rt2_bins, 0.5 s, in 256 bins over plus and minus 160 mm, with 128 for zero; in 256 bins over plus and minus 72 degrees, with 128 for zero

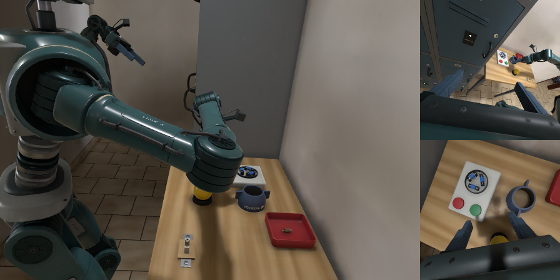R 467 -132 966, 38 7 -92, 18 -98 0, 77. L 308 366 1191, 60 -58 -55, -51 -81 29, 110. Base. Camera 67 -835 1386, 40 83 -40, 91 -41 7

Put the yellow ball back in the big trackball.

0 58 111 121 126 135 132 69 128 128 128 128 128 128 0 128 128 128
